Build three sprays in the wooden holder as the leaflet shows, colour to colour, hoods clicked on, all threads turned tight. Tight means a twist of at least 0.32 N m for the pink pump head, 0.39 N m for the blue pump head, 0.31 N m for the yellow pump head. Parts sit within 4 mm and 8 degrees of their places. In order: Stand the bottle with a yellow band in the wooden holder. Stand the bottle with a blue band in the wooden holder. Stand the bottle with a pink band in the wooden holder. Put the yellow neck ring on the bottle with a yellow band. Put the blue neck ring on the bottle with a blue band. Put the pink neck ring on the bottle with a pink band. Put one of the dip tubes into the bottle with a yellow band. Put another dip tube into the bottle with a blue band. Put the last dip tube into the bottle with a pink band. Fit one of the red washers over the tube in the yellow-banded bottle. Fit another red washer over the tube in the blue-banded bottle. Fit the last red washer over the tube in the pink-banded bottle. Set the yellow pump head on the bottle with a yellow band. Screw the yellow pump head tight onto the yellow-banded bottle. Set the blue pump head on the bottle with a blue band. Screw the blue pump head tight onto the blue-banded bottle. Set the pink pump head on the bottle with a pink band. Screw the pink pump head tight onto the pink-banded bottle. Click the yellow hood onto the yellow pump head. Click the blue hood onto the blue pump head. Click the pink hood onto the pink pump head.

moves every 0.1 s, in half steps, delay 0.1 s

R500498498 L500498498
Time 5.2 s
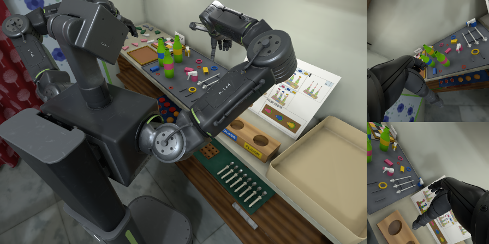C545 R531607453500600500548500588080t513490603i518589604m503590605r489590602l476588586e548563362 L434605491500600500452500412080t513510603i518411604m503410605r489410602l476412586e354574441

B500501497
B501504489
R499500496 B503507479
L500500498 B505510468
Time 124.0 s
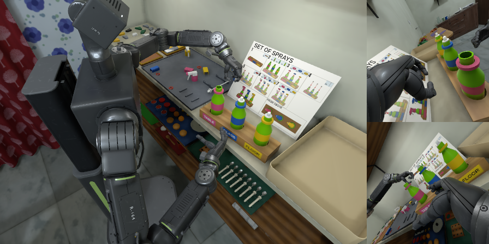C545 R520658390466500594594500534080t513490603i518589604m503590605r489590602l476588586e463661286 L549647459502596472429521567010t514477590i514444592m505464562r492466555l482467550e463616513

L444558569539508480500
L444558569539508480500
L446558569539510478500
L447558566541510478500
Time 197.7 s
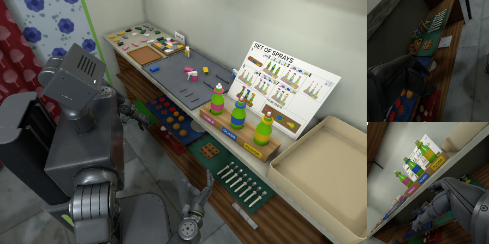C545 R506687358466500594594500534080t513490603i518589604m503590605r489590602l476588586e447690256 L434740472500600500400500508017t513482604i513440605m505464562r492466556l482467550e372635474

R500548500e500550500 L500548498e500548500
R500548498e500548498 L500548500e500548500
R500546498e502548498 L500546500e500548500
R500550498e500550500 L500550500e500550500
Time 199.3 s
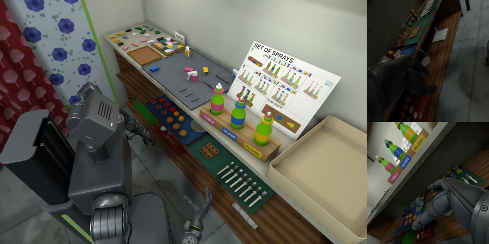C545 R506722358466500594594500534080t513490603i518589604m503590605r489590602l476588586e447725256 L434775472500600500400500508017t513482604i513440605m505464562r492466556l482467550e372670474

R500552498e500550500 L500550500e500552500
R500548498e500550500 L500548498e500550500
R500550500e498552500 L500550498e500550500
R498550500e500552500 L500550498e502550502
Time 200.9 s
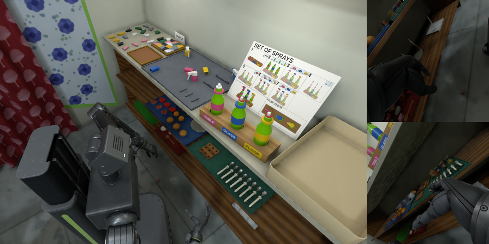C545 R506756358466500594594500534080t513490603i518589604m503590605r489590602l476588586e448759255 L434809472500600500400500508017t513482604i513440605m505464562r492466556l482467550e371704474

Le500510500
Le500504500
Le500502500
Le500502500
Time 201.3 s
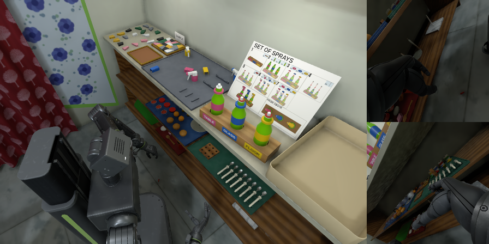C545 R506758358466500594594500534080t513490603i518589604m503590605r489590602l476588586e448760255 L434811472500600500400500508017t513482604i513440605m505464562r492466556l482467550e371705474

Le500500500
Le500500500
hold
hold
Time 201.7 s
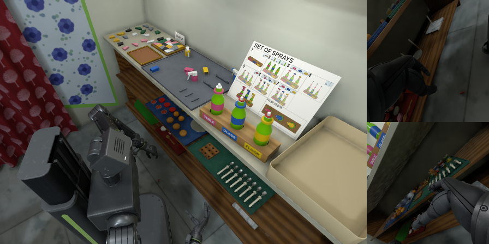C545 R506758358466500594594500534080t513490603i518589604m503590605r489590602l476588586e448760255 L434811472500600500400500508017t513482604i513440605m505464562r492466556l482467550e371705474

hold
R500504498 L498506500
R500514498e500516500 L498516500e509510507
R500528500e500528500 L500528500e507524505
R500542500e502542500 L500540500e505538503
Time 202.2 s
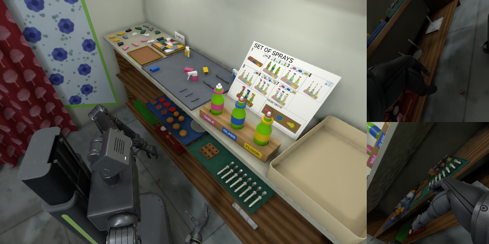C545 R506759358466500594594500534080t513490603i518589604m503590605r489590602l476588586e448763255 L434813472500600500400500507017t513482604i513440605m505464562r492466556l482467550e372707475

R500552500e498550502 L500550498e500552500
R500562500e493558507 L500562498e500562500
R500558498e495556505 L500558500e500560500
R500554498e498554502 L500552500e500554500
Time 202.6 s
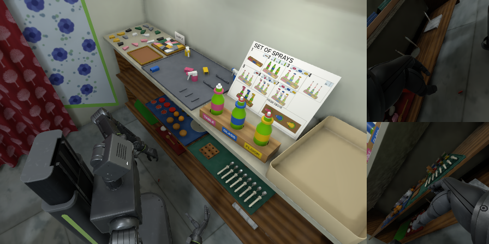C545 R506769358466500594594500534080t513490603i518589604m503590605r489590602l476588586e447772256 L434822472500600500400500508017t513482604i513440605m505464562r492466556l482467550e373717475

R500554498e500554500 L500552500e500554500
R500554500e500554500 L500552500e498554498
R500554500e500554500 L500554500e500556500
R500552500e500552500 L500552500e500554500
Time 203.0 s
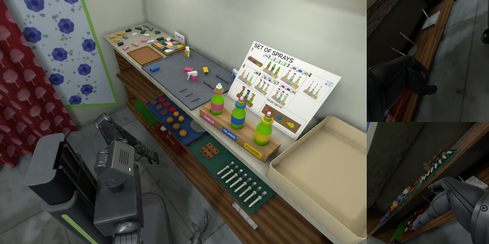C545 R506779358466500594594500534080t513490603i518589604m503590605r489590602l476588586e447782256 L434832472500600501400500508017t513482604i513440605m505464562r492466556l482467550e373726475

R500548500e502550500 L500548498e500550500
R500548500e500550500 L500548500e500550500
R500550500e500550500 L500548500e500550500
R500550498e500550500 L500550500e500552500
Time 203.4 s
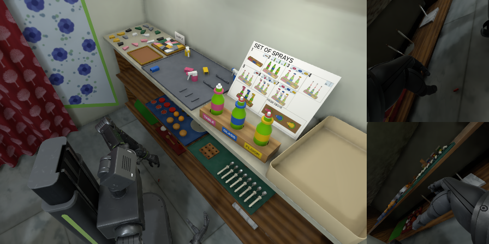C545 R506787358466500594594500534080t513490603i518589604m503590605r489590602l476588586e447791256 L434841472500600500400500507017t513482604i513440605m505464562r492466556l482467550e373735475

R500548498e500550498 L500548500e500550500
R500548498e502550498 L500548500e500550500
R500552500e502552500 L500550500e500552500
R500552500e500552500 L500552498e500554500
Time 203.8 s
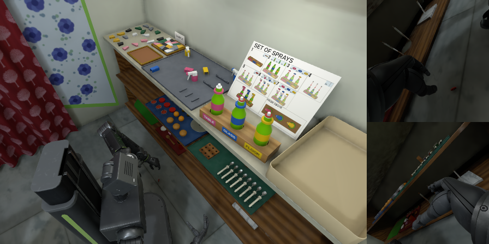C545 R506796358466500594594500534080t513490603i518589604m503590605r489590602l476588586e447800255 L434850472500600501400500508017t513482604i513440605m505464562r492466556l482467550e373744475

R500552500e500552500 L500550498e500552500
R500544500e503546495 L500544500e500546500
R500534500e507538493 L500534500e500534498
R500520500e505524495 L500520500e500522500
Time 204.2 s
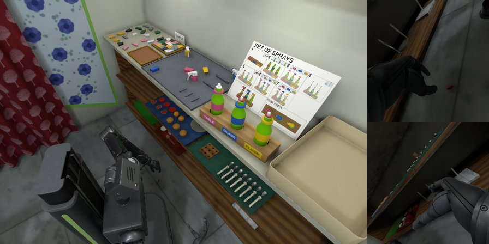C545 R506805358466500594594500534080t513490603i518589604m503590605r489590602l476588586e448808255 L434858472500600501400500508017t513482604i513440605m505464562r492466556l482467550e372753475

Le500508500
Le500504500
Le500502500
Le500502500
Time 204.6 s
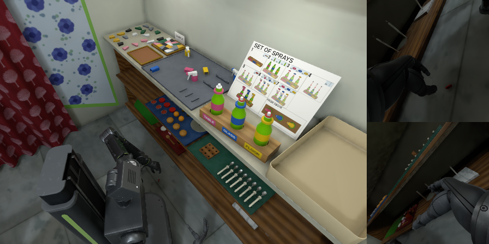C545 R506807358466500594594500534080t513490603i518589604m503590605r489590602l476588586e448809255 L434860472500600500400500508017t513482604i513440605m505464562r492466556l482467550e372754474

Le502498502
Le502500502
hold
hold
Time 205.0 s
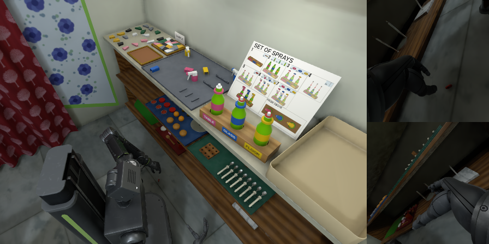C545 R506807358466500594594500534080t513490603i518589604m503590605r489590602l476588586e448809255 L434860472500600500400500508017t513482604i513440605m505464562r492466556l482467550e372754475

L500524498498502500500t500499500i500502500
L502550498t500494499i500504499m500500499r500500499l500500499e566520537
L504572497500504500500t500497500i500501500m499500500r500500499e614524562
L504580497500504500500i500501500m499500500e643534562
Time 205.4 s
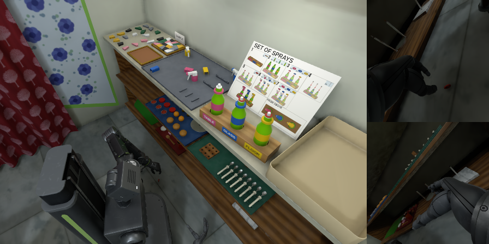C545 R506807358466500594594500534080t513490603i518589604m503590605r489590602l476588586e448809255 L435866471500600499400500508013t513479604i513442605m505464562r492466555l482467550e382756481

L502582498t500496499i500505499m500500499r500500499l501500499
L502580498502502500500t500501500i499500500m501500500r500500501l501500501
L502570498502502500500t500496500i500502500r500499500l501500500e597560512
L500556498t500502501i500499501m500500501r500500501l500500501e559552501
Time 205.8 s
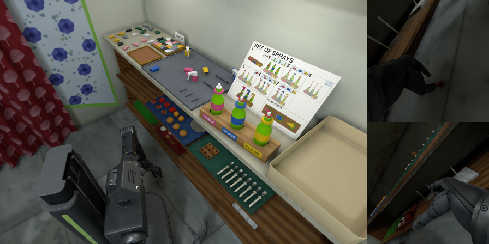C545 R506807358466500594594500534080t513490603i518589604m503590605r489590602l476588586e448809255 L435880471500600499401500510011t513477604i513444605m505464561r492466555l482467550e406765487

L500534498t500498500i500502500e528534498
Lt500502500i499500500e512518498
hold
Li500499500
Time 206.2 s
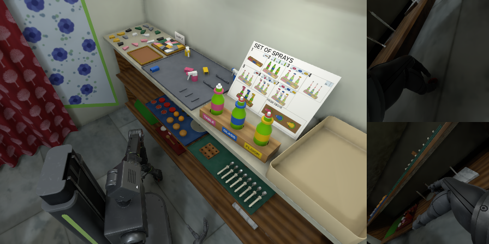C545 R506807358466500594594500534080t513490603i518589604m503590605r489590602l476588586e448809255 L435886471500600500401501511010t513477604i513444605m505464562r492466556l482467550e410770487

hold
Lt500497500i500502500
Lt500495500i500504500
hold
Lt499496500i500504500
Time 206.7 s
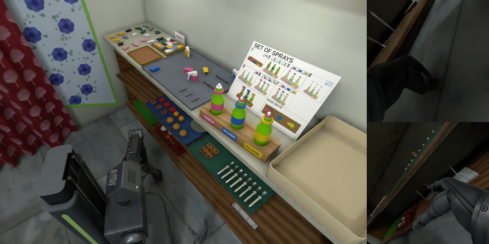C545 R506807358466500594594500534080t513490603i518589604m503590605r489590602l476588586e448809255 L435886471500600500401500511006t513474604i513446605m505464562r492466556l482467550e410769487

Lt499496500i500504500
Lt500496500i501504500
Lt500496500i500504500
Lt500496500i500504500
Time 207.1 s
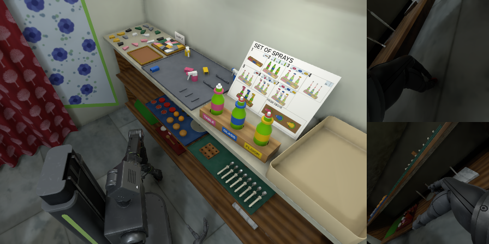C545 R506807358466500594594500534080t513490603i518589604m503590605r489590602l476588586e448809255 L435886471500600500401500511000t513469604i513451605m505464562r492466556l482467550e410769487

Lt500496500i500504500
Lt500496500i500505500
Lt500496500i501505500
L500496500t501496498i501505498
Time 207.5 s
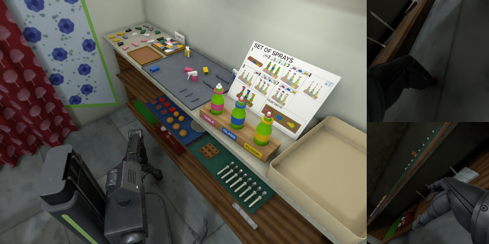C545 R506807358466500594594500534080t513490603i518589604m503590605r489590602l476588586e448809255 L435886471500600500401500511000t512467605i513454606m505464562r492466556l482467550e410769487

L500492500t501491496i502509496m500500498r500500498l500500498
L500484500t501486494i502512494m500500497
L500476500t502485494r500500497l501500498
L500468498m500500497l501500498
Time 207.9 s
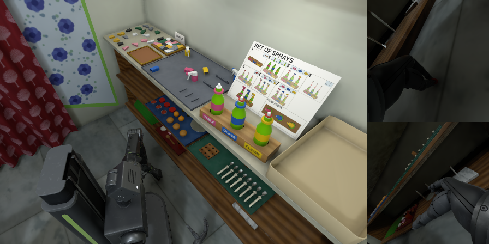C545 R506807358466500594594500534080t513490603i518589604m503590605r489590602l476588586e448809255 L435884471500600500401500511000t511466604i514456605m505464560r492466554l482467548e408767487

L498462500r500500498
L500458500t503488495m500500497r500500498l500500498
L500456500e461462498
L500468500m500500497r500500498l500500498
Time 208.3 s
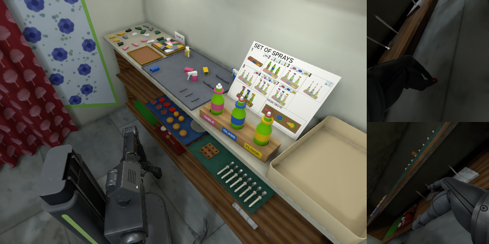C545 R506807358466500594594500534080t513490603i518589604m503590605r489590602l476588586e448809255 L435877471500600500401500511000t512465604i514455605m505464557r492467551l482467546e400761487

hold
Lm500500498r500500498l500499498
hold
hold
Lm500499499r500499499l500499499
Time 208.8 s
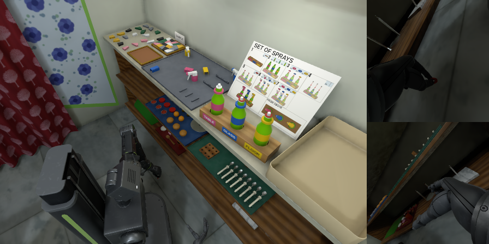C545 R506807358466500594594500534080t513490603i518589604m503590605r489590602l476588586e448809255 L435875471500600500401500511000t512465604i514455605m505462553r492466548l482465543e399759486

hold
hold
L502500498
Lt504488496m500500499r499499499
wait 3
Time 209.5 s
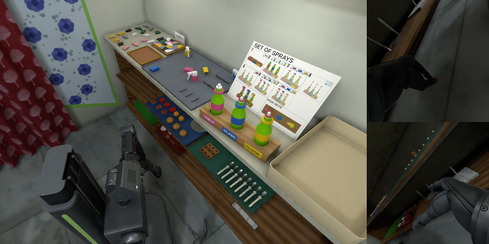C545 R506807358466500594594500534080t513490603i518589604m503590605r489590602l476588586e448809255 L435875471500600500401500511000t513466604i514455605m505462553r491465547l482465543e399759486

R498494498 L498494500
R498488498e500488500 L498486500e500488500
R500478500e498478500 L500476500e502478500
R500468500e498468502 L502468500e504468501
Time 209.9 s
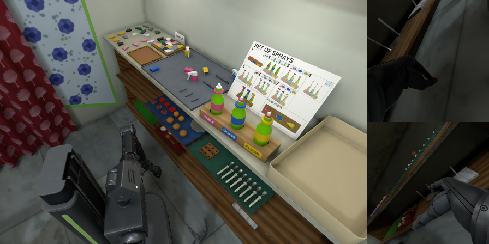C545 R506806358466500594594500534080t513490603i518589604m503590605r489590602l476588586e448807255 L435873471500600500401500511000t513466604i514455605m505462553r491465547l482465543e399757486

R500458500e500458502 L502458500e502460500
R500450500e500450498 L500450500e498450500
R500440500e503444495 L500440500e494442499
R500436498e505442493 L500436500e488438498
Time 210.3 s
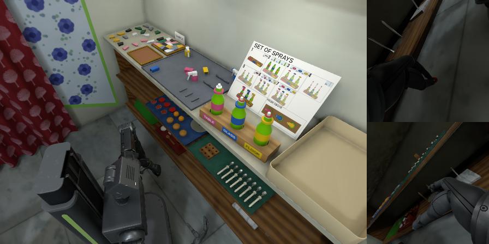C545 R506798358466500594594500534080t513490603i518589604m503590605r489590602l476588586e448799255 L435866471500600500401500511000t513466604i514455605m505462553r491465547l482465543e398749486

R500440498e503444495 L498440500e491442497
R500446500e500448498 L500446500e498448500
R500448500e498450502 L500450500e502450500
R498446500e500448500 L500446500e500446500
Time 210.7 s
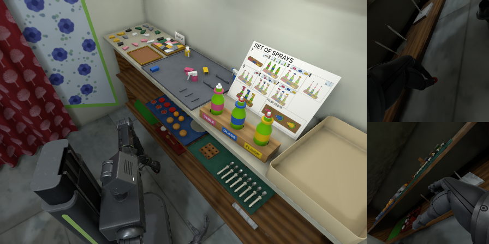C545 R506788358466500594594500534080t513490603i518589604m503590605r489590602l476588586e449789254 L435855471500600500401500511000t513466604i514455605m505462553r491465547l482465543e397739486

R498448498e500448500 L500446500e500448500
R500448500e502448498 L498446498e498448500
R500450500e500450500 L500450498e500450500
R500450500e498452502 L500450500e502452500
